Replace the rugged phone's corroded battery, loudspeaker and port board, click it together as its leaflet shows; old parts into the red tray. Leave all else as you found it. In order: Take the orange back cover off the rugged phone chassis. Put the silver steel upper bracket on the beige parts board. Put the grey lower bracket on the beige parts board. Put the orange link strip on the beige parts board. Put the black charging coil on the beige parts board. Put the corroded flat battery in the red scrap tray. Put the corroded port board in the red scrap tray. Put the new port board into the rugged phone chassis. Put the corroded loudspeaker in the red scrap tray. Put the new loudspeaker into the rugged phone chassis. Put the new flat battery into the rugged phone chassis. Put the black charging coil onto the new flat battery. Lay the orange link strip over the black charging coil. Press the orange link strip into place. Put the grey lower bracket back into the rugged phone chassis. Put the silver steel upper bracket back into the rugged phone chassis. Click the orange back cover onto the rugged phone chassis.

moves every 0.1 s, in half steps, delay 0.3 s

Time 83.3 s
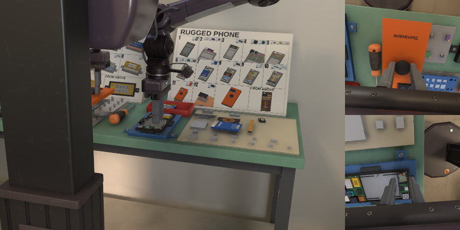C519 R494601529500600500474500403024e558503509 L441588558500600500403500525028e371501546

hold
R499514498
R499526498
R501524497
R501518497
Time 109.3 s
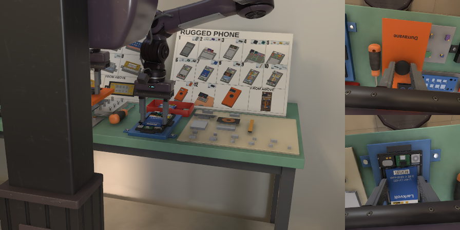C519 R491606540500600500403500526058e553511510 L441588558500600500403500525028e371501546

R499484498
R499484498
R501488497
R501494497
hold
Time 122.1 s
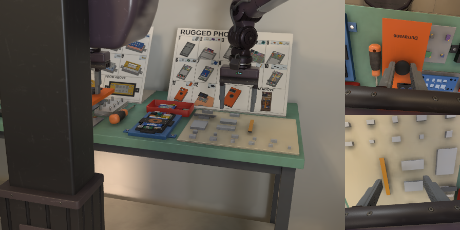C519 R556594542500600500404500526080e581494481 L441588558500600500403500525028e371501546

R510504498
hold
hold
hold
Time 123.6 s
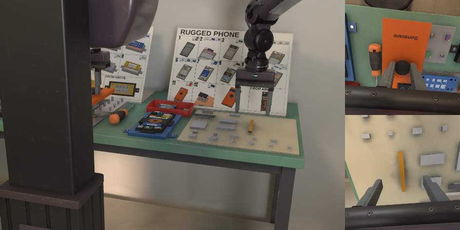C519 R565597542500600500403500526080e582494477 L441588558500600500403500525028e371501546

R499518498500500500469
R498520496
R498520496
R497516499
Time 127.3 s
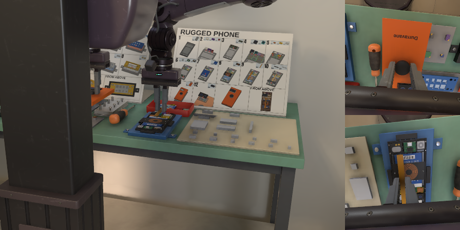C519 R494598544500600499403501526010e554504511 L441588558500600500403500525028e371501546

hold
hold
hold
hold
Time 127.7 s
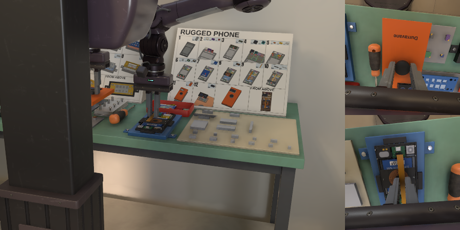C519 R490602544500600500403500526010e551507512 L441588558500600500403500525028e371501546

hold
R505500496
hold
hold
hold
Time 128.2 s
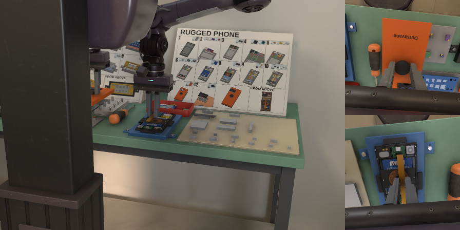C519 R490602544500600500403500526010e551507512 L441588558500600500403500525028e371501546

R501506497
R501512497
R501512497
R502510499
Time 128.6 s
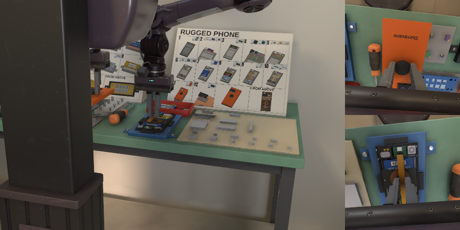C519 R490602544500600500403500526010e551507512 L441588558500600500403500525028e371501546

hold
hold
hold
R501498497502500499510
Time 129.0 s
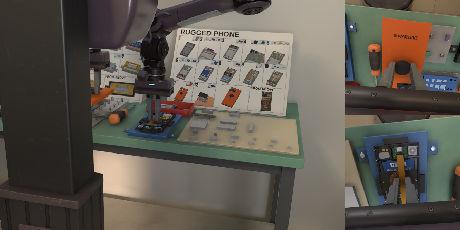C519 R490605544500600500403500526010e551509512 L441588558500600500403500525028e371501546

R501498497502500499506
hold
hold
hold
hold
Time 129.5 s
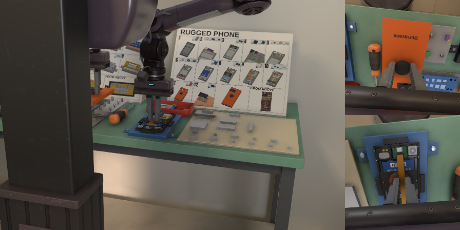C519 R490605544500600500403500526010e551509512 L441588558500600500403500525028e371501546

R499496498
R499492498
R507490495
R518494492
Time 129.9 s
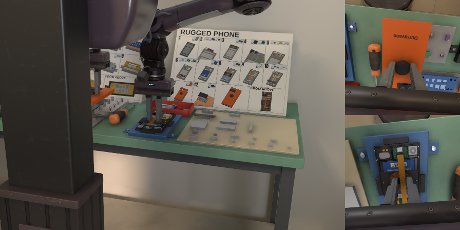C519 R491605544500600500403500526016e551509512 L441588558500600500403500525028e371501546

R521500493
R511508495
R503512497
R499508498
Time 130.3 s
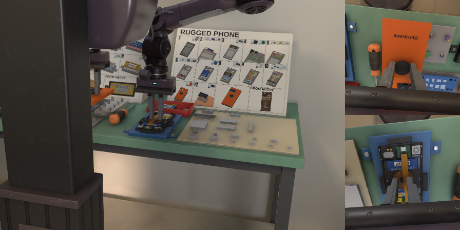C519 R493604543500600500403500526016e553508511 L441588558500600500403500525028e371501546

R499508498
Re495498504
hold
hold
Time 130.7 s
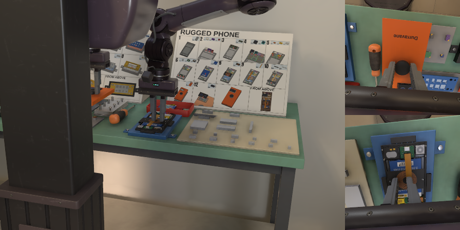C519 R494605543500600501403500526016e554508510 L441588557500600501403500525028e371501546

R499496498500500500507
R502482499500496500500
R512462503500476500500
R525450509500454500500
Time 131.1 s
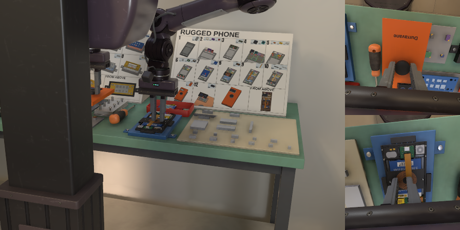C519 R494605543500600500403500526016e553508511 L441588558500600500403500525028e371501546

R542458517500440500500
R559474525500434500500
R567488530500430500500e523464488
R568494532500430500500
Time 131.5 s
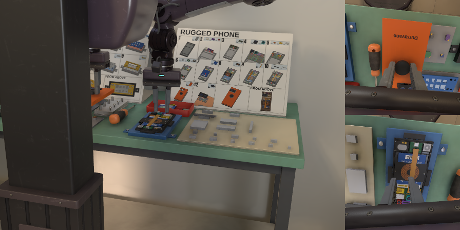C519 R497597545500600500400500502023e556503510 L441588558500600500403500525028e371501546

R565496531500430500500
R567498530500430500500
R567500530502430499500
R565500531502430499500e502476499
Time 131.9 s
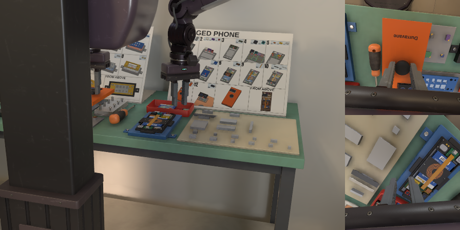C519 R512594552500600500412500452023e561496507 L441588558500600500403500525028e371501546

R560500529500434500500
R554502525500440500500
R539506516502458499500
R524504509502478499500
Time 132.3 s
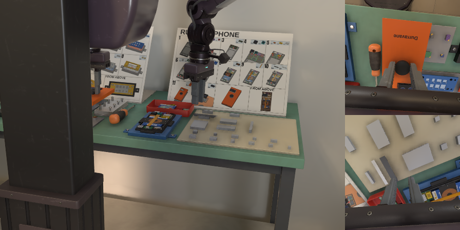C519 R526594559500600500449500414023e564491505 L441588558500600500403500525028e371501546

R510502502
R501500497500498500500
hold
R499498498
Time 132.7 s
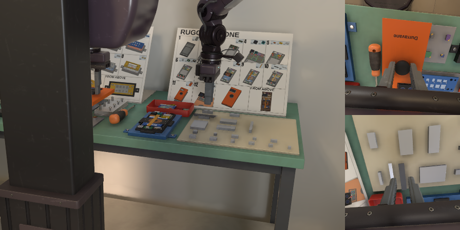C519 R534596563499600500474500404023e564489505 L441588558500600500403500525028e371501546

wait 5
R497498497
hold
hold
hold
R499518498
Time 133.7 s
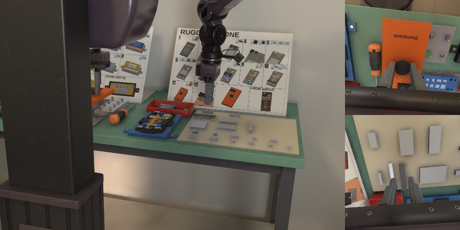C519 R534596563499600500474500404023e564489505 L441588558500600500403500525028e371501546

R499536498500498500500
R498544496
R499540498
R498530496
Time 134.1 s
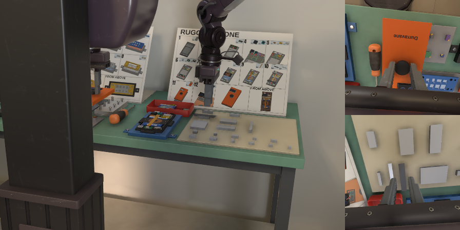C519 R534599563499600500474500403023e564490506 L441588558500600500403500525028e371501546

R499516498502500499500
R500508496
hold
hold
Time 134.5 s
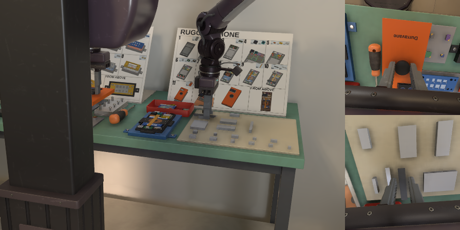C519 R533607563499600500475500403023e561495507 L441588558500600500403500525028e371501546

hold
hold
R499498498500500500478
hold
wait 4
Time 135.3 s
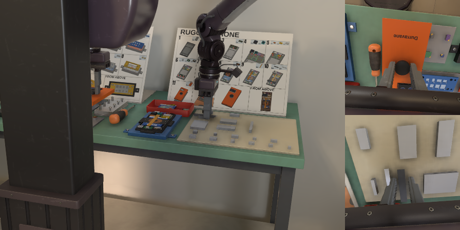C519 R533607563500600500475500403023e561496507 L441588558500600500403500525028e371501546

R498496496
R498488496
R498476494
R489460490
R475450478e506472499
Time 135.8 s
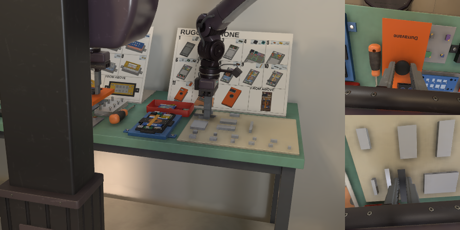C519 R533607563500600500475500403013e561496507 L441588558500600500403500525028e371501546

R453458461e506478498
R432474444e502490499
R421488438e495500504
R420496436e488506512
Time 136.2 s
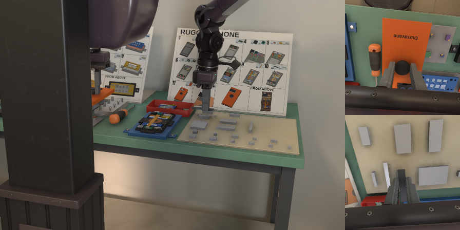C519 R531600561500600500475500403013e564491506 L441588558500600500403500525028e371501546

R420500434
R420500436
R423500437
R426502440
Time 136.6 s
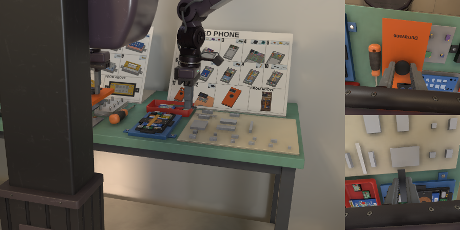C519 R515596548500600500475500403013e564490506 L441588558500600500403500525028e371501546

R436510447
R450518460
R473522477e478514514
R492522491
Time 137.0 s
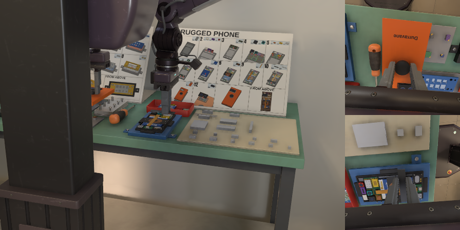C519 R498597535500600500475500403013e558493510 L441588558500600500403500525028e371501546

R500514496500502500500
hold
hold
hold
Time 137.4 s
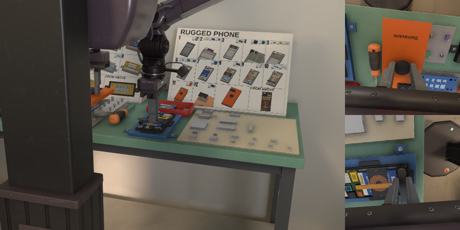C519 R491601529500600500475500403013e554497513 L441588558500600500403500525028e371501546

hold
hold
R502500499
R503500501
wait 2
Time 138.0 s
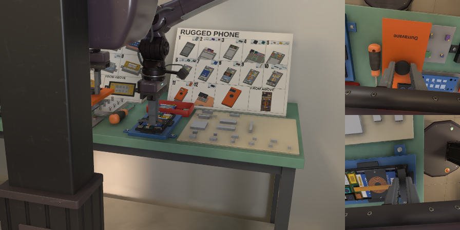C519 R491602529500600500474500403013e554498513 L441588558500600500403500525028e371501546

hold
R499504498
R497512499
R497512497
R498510496
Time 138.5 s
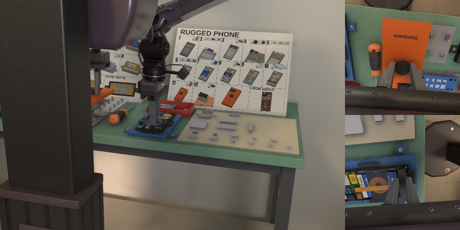C519 R491602529500600500474500404013e554498513 L441588558500600500403500525028e371501546

R501510497
R501510497
R501510497
R500512500
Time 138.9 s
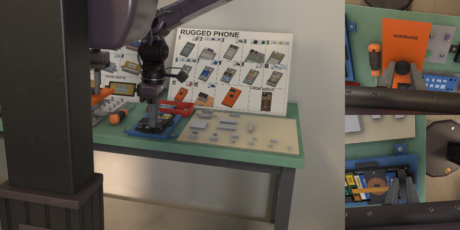C519 R490605529500600500474500404013e553499513 L441588558500600500403500525028e371501546

hold
hold
R502504499
R502496499
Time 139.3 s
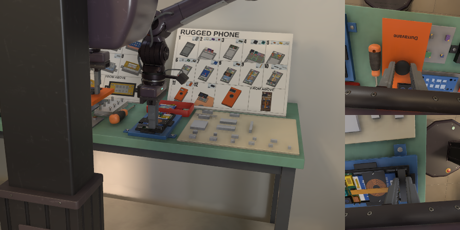C519 R490605529500600500474500403013e553500513 L441588557500600501403500525028e371501546

hold
hold
hold
hold
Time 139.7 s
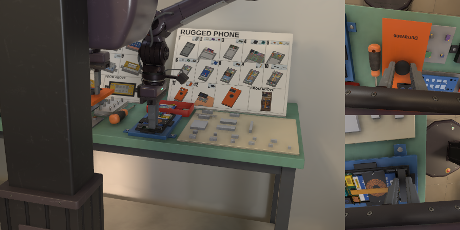C519 R490605529500600500474500403013e553500513 L441589558500600500403500525028e371501546

hold
R501498497
hold
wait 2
R501498497500500500510
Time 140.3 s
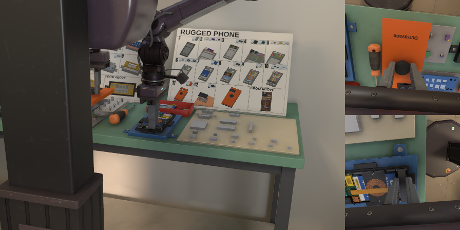C519 R490605529500600500474500403013e553500513 L441588558500600500403500525028e371501546

R501498497500500500507
hold
hold
hold
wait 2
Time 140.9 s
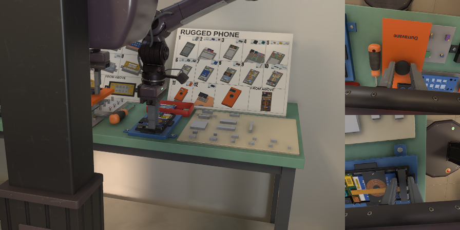C519 R491605529500600500474500403020e553500513 L441588558500600500403500525028e371501546

hold
R499486498
R503472501
R520462515
R540460533
R560472548
R572488561
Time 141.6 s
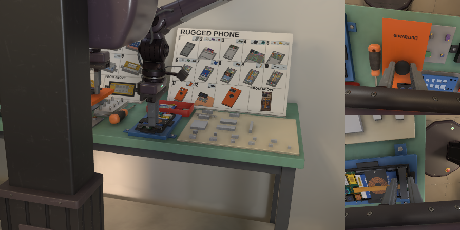C519 R491602530500600500474500403020e554498513 L441588558500600500403500525028e371501546

R576496565e520484485
R576498565e513486490
R576498565e507490495
R576498565e500490500
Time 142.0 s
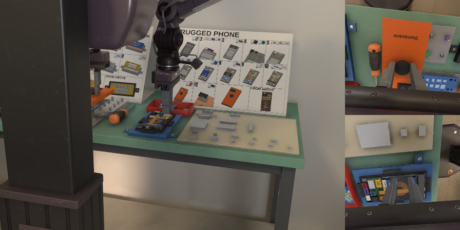C519 R502596540500600500474500403020e560493509 L441588558500600500403500525028e371501546

R575498563e495496504
R572500561
R562500554
R550502541
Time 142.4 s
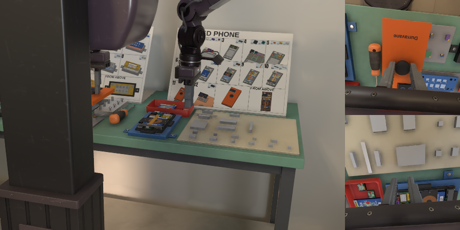C519 R520596555500600500474500403020e562490507 L441588558500600501403500525028e371501546

R533504527
R519506514
R507504506
hold
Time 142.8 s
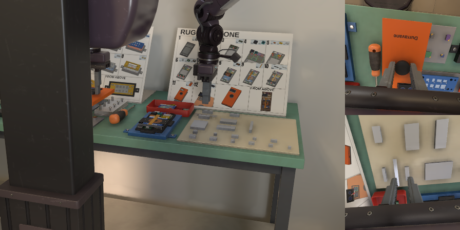C519 R534597568500600500474500403020e561490508 L441588558500600500403500525028e371501546

hold
hold
R501498497
R501502497
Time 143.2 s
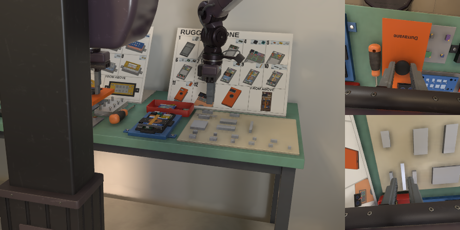C519 R536598570500600500474500403020e560491509 L441588558500600500403500525028e371501546

R500516496
R498534494
R498542494
R498540496
R498528496
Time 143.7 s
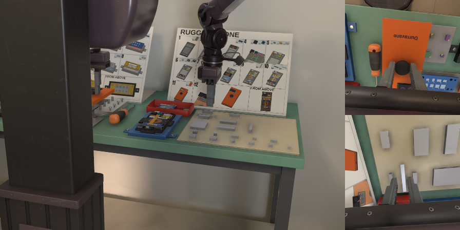C519 R536600570500600500474500404020e559492509 L441588558500600500403500525028e371501546

R501516497
R501508497
hold
hold
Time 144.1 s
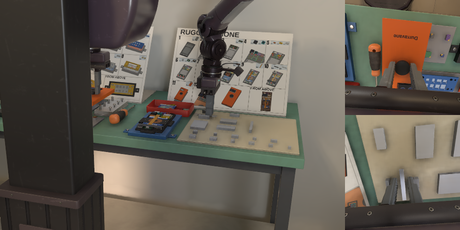C519 R536608570500600500474500403020e557497510 L441588558500600500403500525028e371501546

hold
hold
R498498496
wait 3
R499498498500500500480
